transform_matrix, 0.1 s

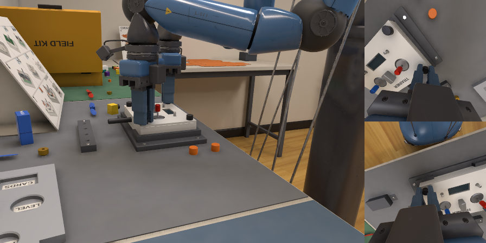R 376 -120 62, 0 0 -100, 1 100 0, 14. L 465 45 59, 0 0 -100, 68 74 0, 15. Base. Camera 543 634 238, -26 -92 -30, -96 26 3
right matrix: -1.000 0.013 0.003 0.376 0.013 1.000 0.000 -0.120 -0.003 0.000 -1.000 0.062; gripper: 0.014
left matrix: -0.736 0.678 0.000 0.465 0.678 0.736 0.002 0.045 0.001 0.001 -1.000 0.059; gripper: 0.015
base: 0.000 0.000 0.000

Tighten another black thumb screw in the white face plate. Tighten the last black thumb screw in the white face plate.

right matrix: -0.958 0.286 0.003 0.375 0.286 0.958 -0.001 -0.121 -0.003 0.000 -1.000 0.061; gripper: 0.007
left matrix: -0.522 0.853 0.000 0.465 0.853 0.522 0.002 0.045 0.001 0.001 -1.000 0.059; gripper: 0.008
